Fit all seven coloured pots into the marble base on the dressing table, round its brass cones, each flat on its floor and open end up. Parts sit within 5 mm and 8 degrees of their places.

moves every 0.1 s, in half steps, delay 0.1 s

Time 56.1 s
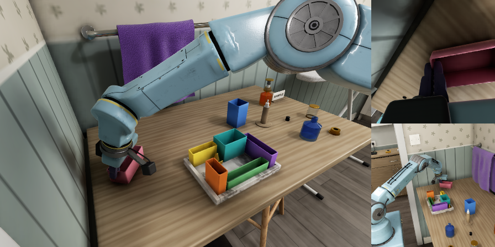C531 R450589336470595509523498597002e540509319

R534430502502510501500
R562428503500522500500e549404497
R591438504500532500500e561392493
R606458506501538498500
R613470506501542498500
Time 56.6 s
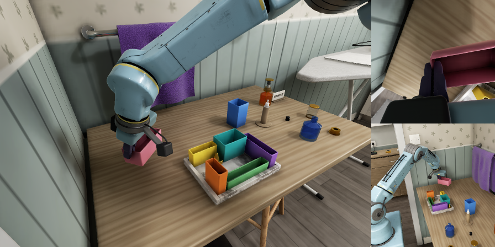C531 R469572338472595516545498589002e554483317

R616476505499546497500
R621480506499548497500
R620480508501548498500
R615484507500544500500
R616486505500542500500
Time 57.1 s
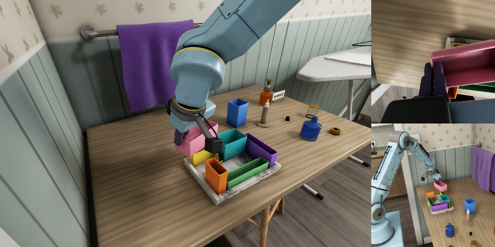C531 R500566339480595526578499563002e569464306

R603498504499536497500
R582510503499526497500
R556522504501516498500
R534526502500508500500
R512518500
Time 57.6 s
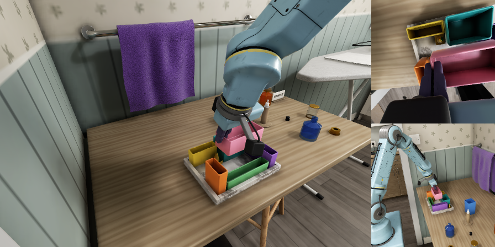C531 R520569340486595529589499545002e574458300

hold
R500500500501502498500
hold
R500500500500500500500
hold
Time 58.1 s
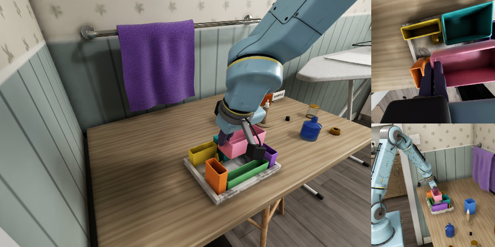C531 R520570340487595529590499544002e573459300

R500500500
R500504500501498498500
R500508500
R500510500
R500510500
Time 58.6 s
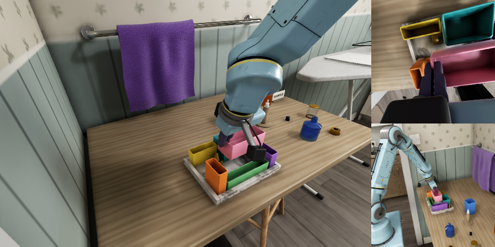C531 R520571340487595529589498545002e573459300

R500510500
R500510500
R500510500
R500510500
R500512500
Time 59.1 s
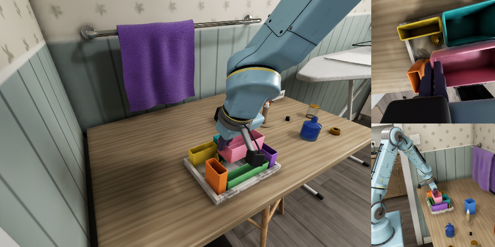C531 R520574340487595530589498545002e571461300

R500512500
R500512500
R502510501
R502510501
R500510500
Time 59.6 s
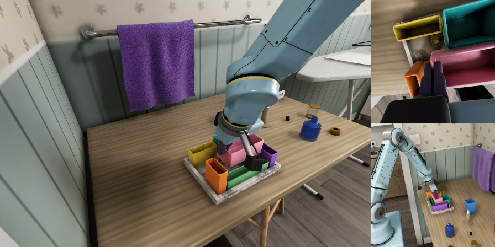C531 R520577341487595530589498545002e568463301

R500512500
R500512500
R501510498
R501510498
R500512500
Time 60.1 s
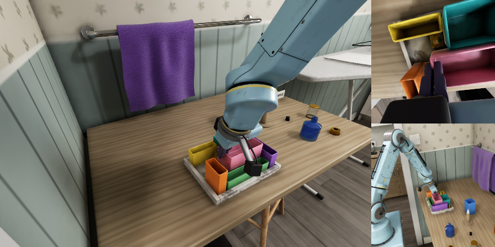C531 R520580340487595530589498545002e566464300

R500512500
R500510500
R500510500
R500512500
R500510500
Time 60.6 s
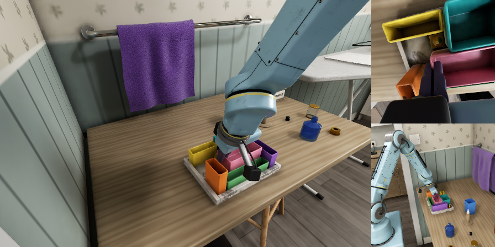C531 R520584340487595530589498546002e563466300

R500510500
R500512500
R500512500
R500510500
R501510498
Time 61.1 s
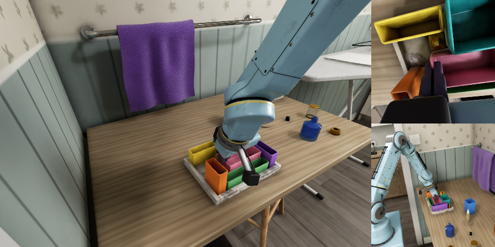C531 R520587340487595530589498546002e561468300

hold
R500502500
hold
hold
R498500499500500500510
R497502498500500500506
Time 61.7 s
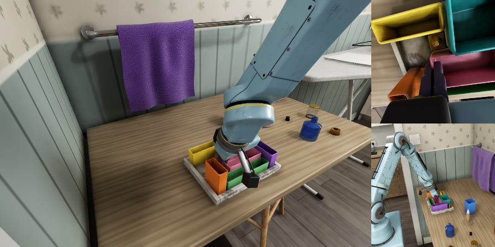C531 R520587340487595530589498545002e560469300

hold
R497500501
hold
R500500500
hold
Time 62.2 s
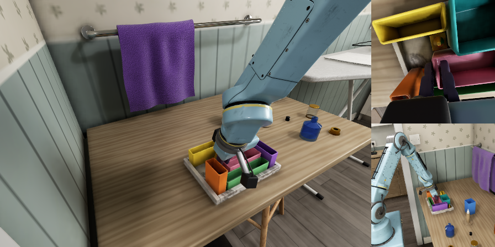C531 R519588340487595530589498545012e560469300

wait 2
R499470502
R500438507500500500540
R508416529502498501540
R517416553502498501540
R527432582499496502540
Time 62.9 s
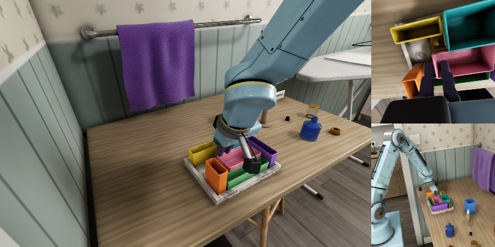C531 R521574344487594530589498546012e573460303

R538460603498494503540
R538482617500494504540
R543492622502494504533
R543500618
R541500617502496501500e544522578
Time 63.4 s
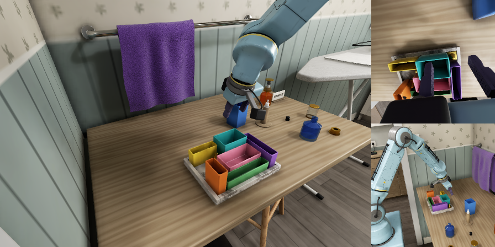C531 R530566370483594529587500550062e584460320

R539502608503496502500e540526573
R532506593504496500500
R523512566
R515516544
R508510521
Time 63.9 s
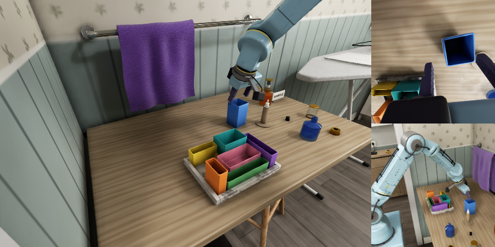C531 R540567397482594531585499553066e592466337

R501502505
hold
hold
R503512499
R506524501
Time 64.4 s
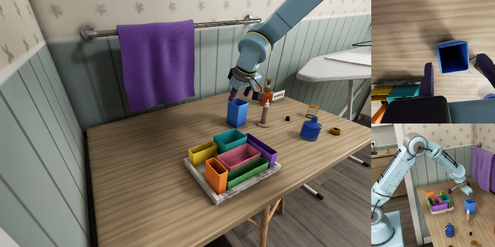C531 R541570399482594531585499553066e593468339

R503538502
R502542501498500499496
R503528502
R509510505
hold
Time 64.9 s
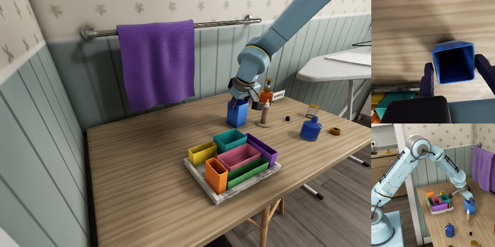C531 R542577400483594530585499553062e590471342

R502500501
R500500500500500500485
hold
hold
hold
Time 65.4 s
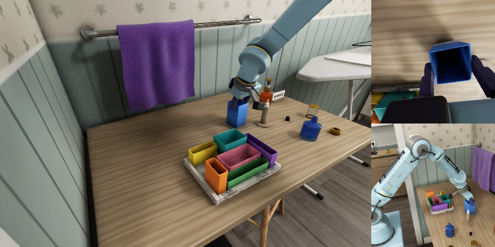C531 R543577400483594530585499553054e591471342

hold
hold
R497474498500500500490
R492446490
R480426467
R466426441500502500500
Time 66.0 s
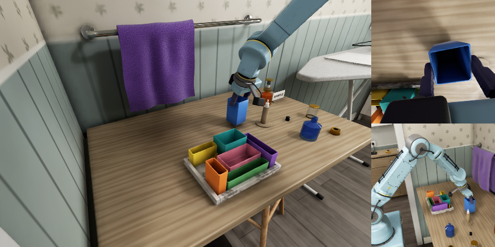C531 R542570399483594530585499552053e593466337

R453440420500504500500
R446456408500504500500
R439466400500504500500
R441474398501504498500
R439476397500504500500
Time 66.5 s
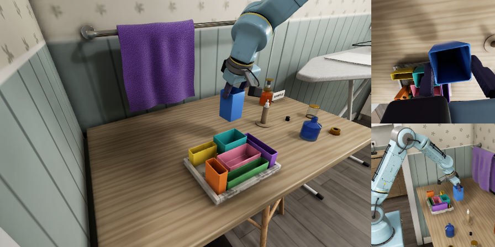C531 R527556375483594531587499549053e586458318

R439476397500504500500e478488444
R441478401498504499500
R441482401500504500500
R448494412
R456506426500502500500
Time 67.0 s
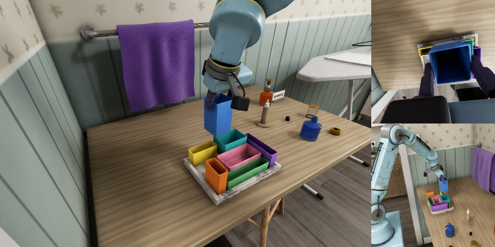C531 R511550348484593532589499546053e580456304

R471520452
R483524471
R495516490
R499506497
hold
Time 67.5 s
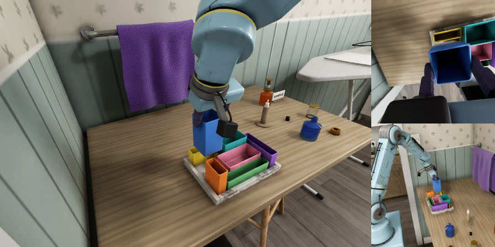C531 R505554338485593532589499545053e575458301

hold
hold
R500504500
R502508501498502499500
R502510501
R500510500
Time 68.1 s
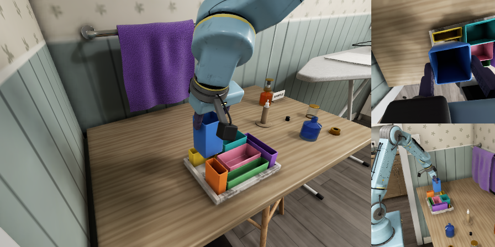C531 R506556338485594532590499544053e575458301

R500510500
R500510500
R500510500
R500512500
R500512500
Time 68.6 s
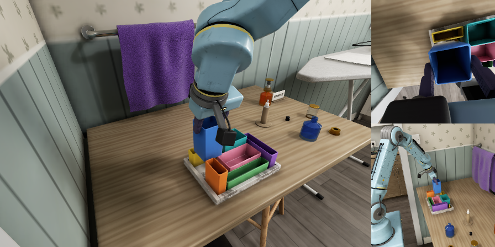C531 R505559338485594532590499545053e573459301

R500512500
R500510500
R502510501
R502510501
R500512500
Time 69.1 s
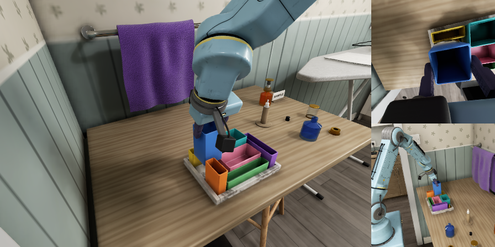C531 R506562338485594532590499545053e572460302

R500512500
R500510500
R500510500
R500510500
R500512500
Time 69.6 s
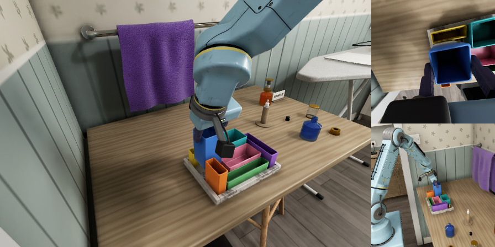C531 R506565338485594532590499545053e570462302

R500510500
R501510498
R501510498
R500512500
R500512500
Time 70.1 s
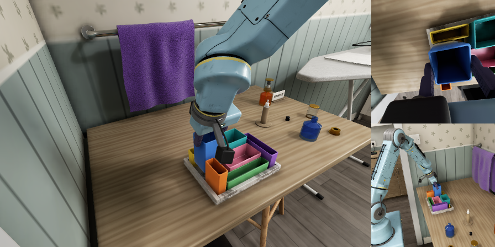C531 R506568338485594532590499544053e568463302

R500512500
R500510500
R500510500
R500510500
R500510500
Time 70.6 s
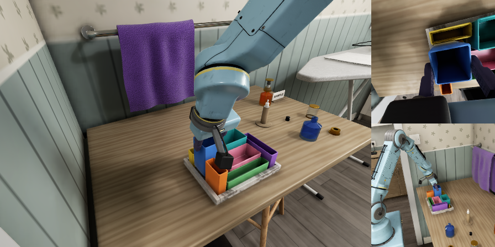C531 R505571338485594532590499545053e566464302

R500512500
R500512500
R500512500
R500510500
hold
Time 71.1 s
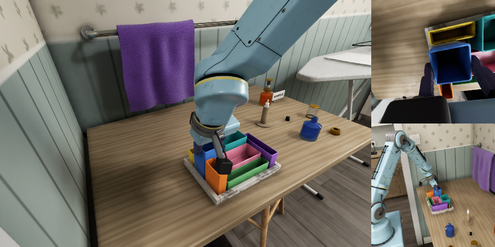C531 R505574338485594532590499544053e564466302

hold
R498500499500500500510
R497500498499500502507
hold
R500500500500500500500
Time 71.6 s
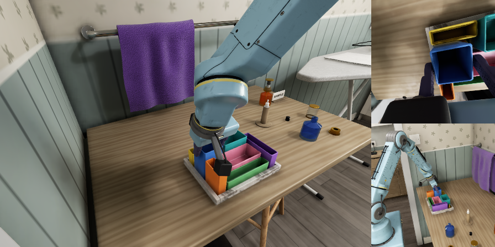C531 R505575338485594531590500545060e564466302

hold
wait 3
R498472499
R501440498500500500511
R521418489497500505500
R541412478490498508500
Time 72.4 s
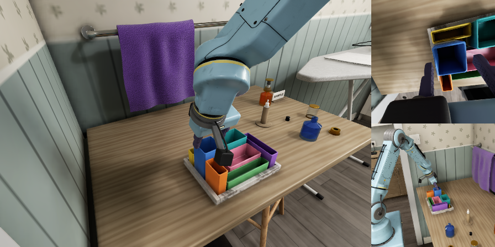C531 R507564337483594531590501545071e571460301

R554418472489496510500
R557436472489496510500
R548454475490498508500
R534470483492500505500
R515486491
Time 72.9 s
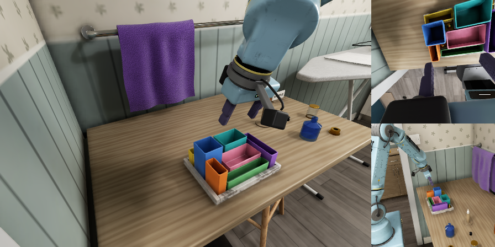C531 R520548330475594522588513546071e593449298

hold
R500502500
hold
hold
hold
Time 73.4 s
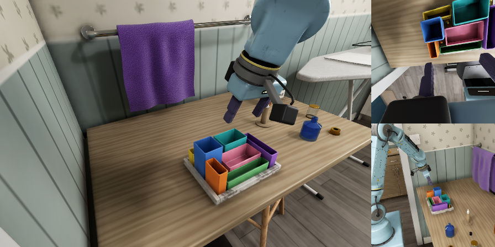C531 R520547330475595521588513546071e593448298

hold
hold
hold
hold
hold
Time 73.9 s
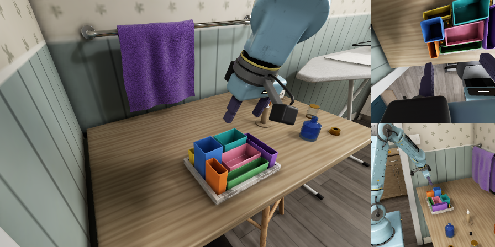C531 R520548330475595521588513546071e593448298

done
